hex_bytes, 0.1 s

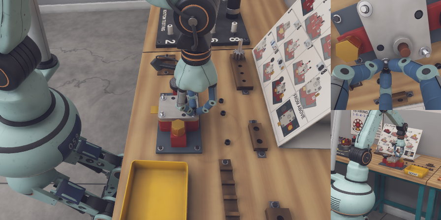R 42 454 438, 0 100 1, 77 0 63, 9, tips 0 -12 146, 11 6 146, -10 6 146. Base. Camera 1359, -5 72 69, 100 7 0

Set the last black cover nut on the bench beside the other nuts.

80380D7A480080088FFFF800800800800800800800800800800800800
